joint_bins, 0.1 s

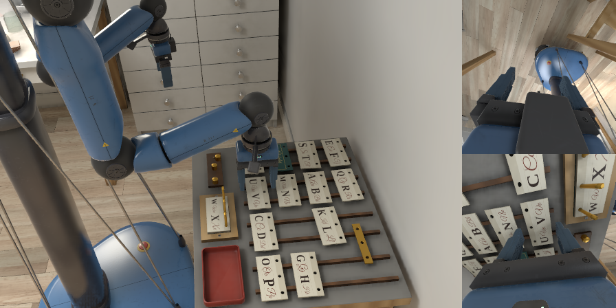R joints 2 -4 109 0 -106 -79, 408 -228 46, 0 0 -100, -97 22 0, 66. L joints 18 -21 133 0 -111 -18, 281 280 90, 0 0 -100, 0 -100 0, 94. Torso joints 720. Base. Camera 143 -1017 880, 19 73 -66, 95 -29 -5

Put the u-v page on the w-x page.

128 128 124 128 133 128 178 128 128 128 128 128 128 255 128 128 128 128
